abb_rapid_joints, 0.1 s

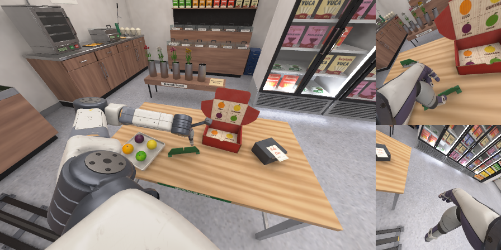R joints 12 141 -32 114 -34 28 164, 425 -485 349, 0 0 -100, 100 0 0, 96, tips 15 -12 123, 21 106 124, 4 106 125, -13 107 122, -28 104 102. L joints 50 77 -67 134 37 -85 112, 444 342 127, 12 -16 -98, -65 -76 4, 26, tips 15 -19 124, 15 -75 125, 6 -43 74, -10 -40 66, -22 -39 60. Torso joints 671. Base. Head 43 42. Camera 111 57 629, 54 50 -67, 68 -73 0
T_ROB_R: MoveAbsJ [12.4,141.5,-31.6,113.5,-33.9,28.2,164.4], vmax, fine, tool0;
T_ROB_R: g_MoveTo 96.0;
T_ROB_R: Set_thumb [15.0,-12.0,123.1];
T_ROB_R: Set_index [21.1,105.7,124.2];
T_ROB_R: Set_middle [4.0,106.3,125.3];
T_ROB_R: Set_ring [-12.5,106.7,121.6];
T_ROB_R: Set_little [-28.1,104.4,102.2];
T_ROB_L: MoveAbsJ [50.2,77.4,-67.0,133.5,36.8,-85.2,112.4], vmax, fine, tool0;
T_ROB_L: g_MoveTo 25.5;
T_ROB_L: Set_thumb [14.6,-18.7,124.3];
T_ROB_L: Set_index [15.3,-75.1,125.3];
T_ROB_L: Set_middle [6.2,-43.5,74.0];
T_ROB_L: Set_ring [-10.1,-40.4,66.2];
T_ROB_L: Set_little [-21.6,-39.1,59.6];
Set_torso [671.2];
Set_base [0.0,0.0,0.0];
Set_head [42.9,42.4];

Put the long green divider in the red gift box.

T_ROB_R: MoveAbsJ [12.3,141.5,-31.5,113.5,-33.9,28.2,164.4], vmax, fine, tool0;
T_ROB_L: MoveAbsJ [46.3,78.7,-68.5,133.1,32.5,-84.9,120.0], vmax, fine, tool0;
T_ROB_L: g_MoveTo 26.0;
T_ROB_L: Set_thumb [14.7,-18.5,124.3];
T_ROB_L: Set_index [15.2,-75.8,125.6];
T_ROB_L: Set_middle [6.1,-43.6,73.9];
T_ROB_L: Set_ring [-10.1,-40.5,66.2];
T_ROB_L: Set_little [-21.3,-39.1,59.7];
Set_base [-0.1,0.1,0.0];
